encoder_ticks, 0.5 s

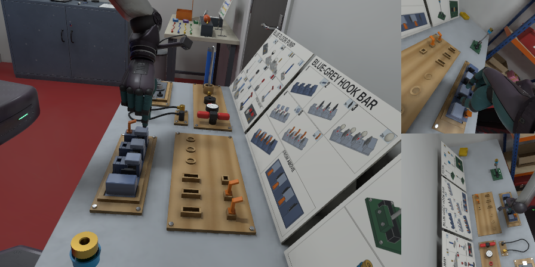R joints -47 32 2 104 -34 72 146, 390 210 98, 4 -2 -100, 22 -98 3, 13, tips 15 27 125, 15 67 125, 6 43 72, -10 40 63, -21 39 59. Torso joints 628. Camera 626 -427 424, -14 87 -47, 97 21 10
1514,2407,2071,3236,1659,2862,3708,13,15,27,125,15,67,125,6,43,72,-10,40,63,-21,39,59,628

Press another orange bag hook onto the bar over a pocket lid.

1654,2484,2012,3092,1630,2820,3520,13,15,27,125,15,66,125,7,44,74,-10,40,66,-21,39,59,628
